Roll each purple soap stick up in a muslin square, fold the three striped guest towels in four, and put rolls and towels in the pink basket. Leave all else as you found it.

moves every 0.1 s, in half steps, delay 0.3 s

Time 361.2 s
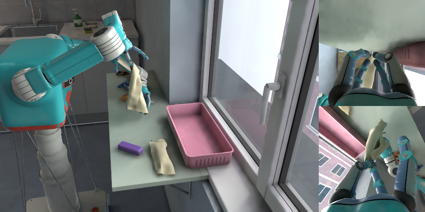C528 R467614567533594506483500599000t500494625i576500622m500502626r425500622e455568492 L480679576513562422562556555010t500510624i515500623m500487623r487500623e420630665

Lt500494499i495500500m500506499r506500499
Lt500494499i494500500m500507502r508500501
Li493500499m500508501r510500500
Li492500500m500509499r511500499
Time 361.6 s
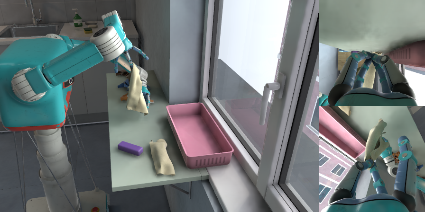C528 R467614567533594506483500599000t500494625i576500622m500502626r425500622e455568492 L479679576513562423562556555000t500505625i511500624m500492624r491500625e421630665

Li490500500
L496496503i489500499
L496492509502500501500t500489495i488500493m500513495r515500494
L493486514506500501500t500482489i478500483m500525487r526500486
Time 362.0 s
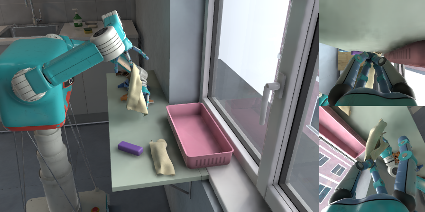C528 R467614567533594506483500599000t500494625i576500622m500502626r425500622e455568492 L479679576513562422562556555000t500505626i509500626m500494628r492500628e421630665

L491482518508500502500t500474482i468500472m500536475r538500474
L490480520508500502500t500471478i464500467m500541468r543500467
L490482520508500502500t500472479i465500469
L492480521507500499500i466500470
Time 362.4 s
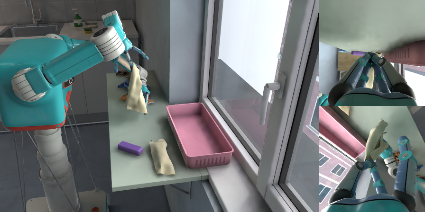C528 R467614567533594506483500599000t500494625i576500622m500502626r425500622e455568492 L479677578513564424562555557000t500504626i507500626m500495627r493500628e420626667

L492480521507500499500
L491484518506500501500
L494488513505502503500
L496492507
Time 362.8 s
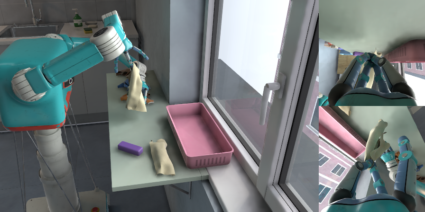C528 R467614567533594506483500599000t500494625i576500622m500502626r425500622e455568492 L477674582513568428561552559000t500503625i507500625m500495627r494500628e419622670

Lt500500498i497500498m500503497r504500496
Lm500501496r503500496
Lt500500498i497500498r503500496
Lt500493495i489500493m500510492r512500492
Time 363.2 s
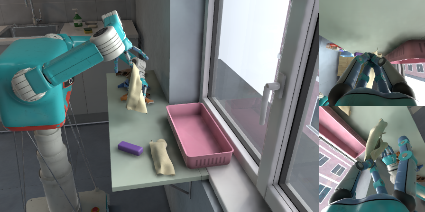C528 R467614567533594506483500599000t500494625i576500622m500502626r425500622e455568492 L476672586511571430561550561000t500503625i507500625m500495627r494500628e419619671

Lt500481490i476500485m500527487r529500486
Lt500474483i467500473m500538476r539500474
Lt500473481i465500471m500540472r542500470
Lt500473481m500540469r542500468
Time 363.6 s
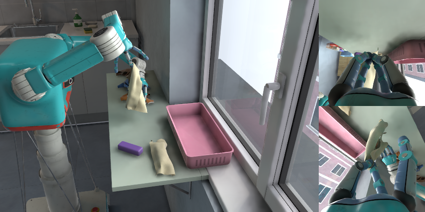C528 R467614567533594506483500599000t500494625i576500622m500502626r425500622e455568492 L476672585511571430561551561000t500505624i508500625m500494625r492500626e419619671

Lm500540469
hold
Lt500500499i497500499m500501496r503500496
Lt500501498i498500499r502500496
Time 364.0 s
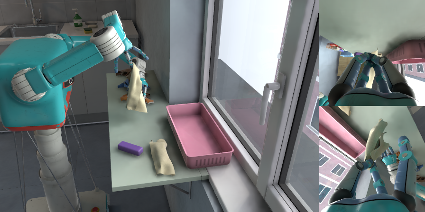C528 R467614567533594506483500599000t500494625i576500622m500502626r425500622e455568492 L476672585511571430561551561000t500503624i507500624m500495627r494500628e419619671

hold
Lt500493496i490500495m500510494r511500494
Lt500483492i479500487m500524489r526500488
R498500499 L497496501503500499500t500480489i474500482m500530485r532500484
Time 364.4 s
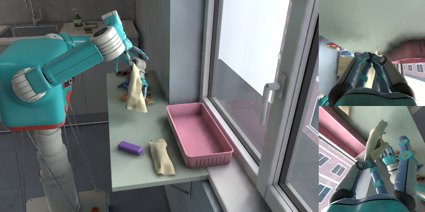C528 R467614567533594506483500599000t500494625i576500622m500502626r425500622e455568492 L476672585511571430561551561000t500505624i509500625m500493626r491500627e419619671

R497506496 L497494505506500501500t500492494i485500489m500517492r519500491
R497514492 L497492510513500502500t500513499i507500497m500494497r495500496
R497524487e504506488 L498492513521500504500t500527499i523500499m500475498r477500496
R496532485 L496490516527500504500t500525500i524500500m500473497
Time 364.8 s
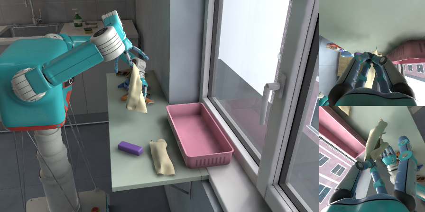C528 R467615567533594506483500599000t500494625i576500622m500502626r425500622e455569492 L476672586511572431561550562000t500503624i508500625m500495627r493500628e419618671

R497532483 L497490514527500504500t500520500i520500501m500477498r478500498
R496530480 L498492513527500504500
R495528475 L497494505525500504500t500503500i504500500r494500499
R495524470 L498494499523500503500
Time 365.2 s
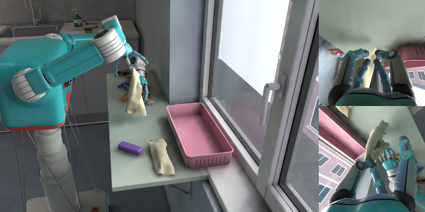C528 R467621564533594506483500599000t500494625i576500622m500502626r425500622e457571489 L476670589509582444560541569037t500527623i526500623m500476625r477500624e422609669

R495522469 L498496495521502504500
R494520468 L500496496521502504500
R494520468 L501498494521500504500
R494520468 L500498491521500504500
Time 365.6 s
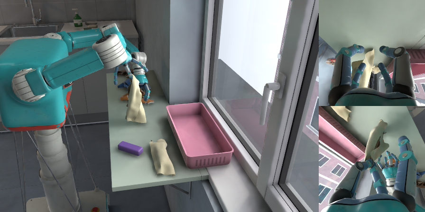C528 R466627559533594506483500599000t500494625i576500622m500502626r425500622e458574483 L476670590507591459559529576050t500532623i532500623m500469623r468500623e426603664

R494520468 L498496490521500504500
R495518466 L500498491519500503500
R495518466 L500498491515500501500
R495518466 L500498491513500502500
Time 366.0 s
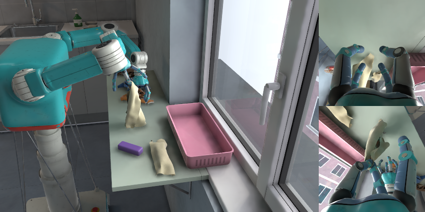C528 R465633552533594506483500599000t500494625i576500622m500502626r425500622e458577476 L476670589504596474558519579050t500532623i532500623m500468623r468500623e430599656

R495516464 L500500491513500502500
R495516464 L501500489513500502500
R493516465 L501498489511500501500
R493516465e493506470 L498500490511500501500
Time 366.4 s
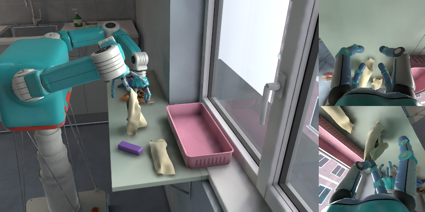C528 R464637544534594506483500599000t500494625i576500622m500502626r425500622e458579469 L476670588502599485558511581050t500532623i532500623m500468623r468500623e433598650

R495516466e492504467 L499500488513500502500
R495516466e491504469 L499498488512500504500
R495512473e494506472 L500498491508500502500
R496506482 L500498496506500501500
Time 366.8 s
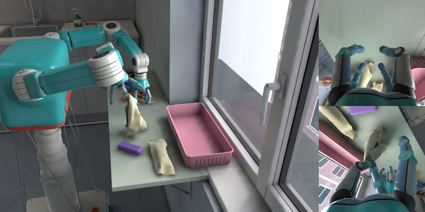C528 R464642536534594506483500599000t500494625i576500622m500502626r425500622e456581461 L477671585501600494558504582050t500532623i532500623m500468623r468500623e435597643

R497502492
L498498499
hold
hold
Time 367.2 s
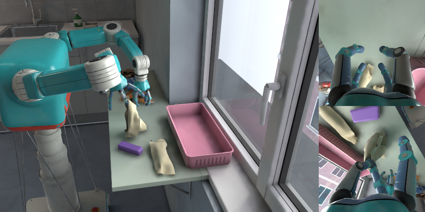C528 R463644531534594506483500599000t500494625i576500622m500502626r425500622e455582457 L477671584499600500557500582050t500532623i532500623m500468623r468500623e436596640

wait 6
Rm500462470
hold
L499498497500504500500t500494500i494500500m500505500r505500500
L499500493500512500500
L498502486500520500500t500494500m500505500r505500500
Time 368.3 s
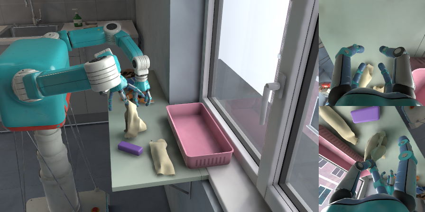C528 R463644531533594506483500599000t500494625i576500622m500502626r425500622e455582457 L477671584499600500557500582050t500532623i532500623m500468623r468500623e436596640

L497506479500526500500t500498499i498500499m500502499r502500499
L499506475498532499500t500492497i489500496m500510497r510500497
L500506473498534499500t500498500i498500500m500501500r501500500
L498508472501534498500t500494498i491500497m500508497r508500497
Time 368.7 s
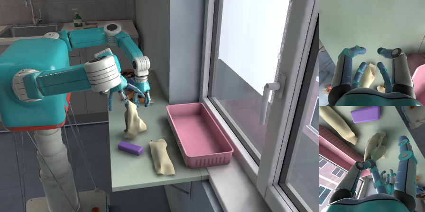C528 R463644531533594506483500599000t500494625i576500622m500502626r425500622e455582457 L477672581499600500568500573039t500525623i526500623m500473623r473500623e437598637

L498508472501534498500t500503502i503500502m500498502r498500502
L499508475498534499500t500503501i503500501
L499506475498534499500
L499506475500534500500
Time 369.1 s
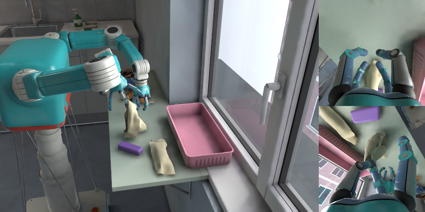C528 R463644531533594506483500599000t500494625i576500622m500502626r425500622e455582457 L477675575500600501585500552029t500521622i520500621m500479621r479500621e438600632

L500508473500534500500m500499500r499500500
L499510475500530500500
L499512479500522500500
L500516482498514499500
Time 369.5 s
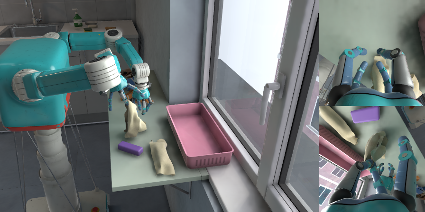C528 R463644531533594506483500599000t500494625i576500622m500502626r425500622e455582457 L477677569499600500596501528036t500524623i524500623m500476623r476500623e439603627

L501520485
L500518487
L500514491
L498508495
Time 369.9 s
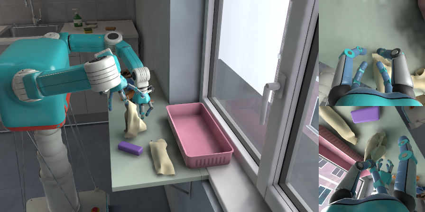C528 R463644531533594506483500599000t500494625i576500622m500502626r425500622e455582457 L477681565499600500599501517036t500525623i524500623m500475623r475500623e439606623

L499502497
hold
hold
hold
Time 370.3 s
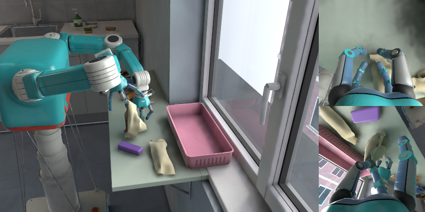C528 R463644531533594506483500599000t500494625i576500622m500502626r425500622e455582457 L478684564499600500599501517036t500525623i524500623m500475623r475500623e439608621

L498500499
L499504497
L500510496
L500512496
L500514496
L500514496
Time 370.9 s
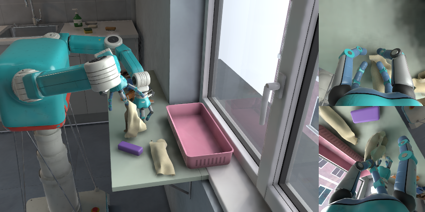C528 R463644531533594506483500599000t500494625i576500622m500502626r425500622e455582457 L478685563499600500599501517036t500525623i524500623m500475623r475500623e439609620

L500510496
L499504497
L499502497
hold
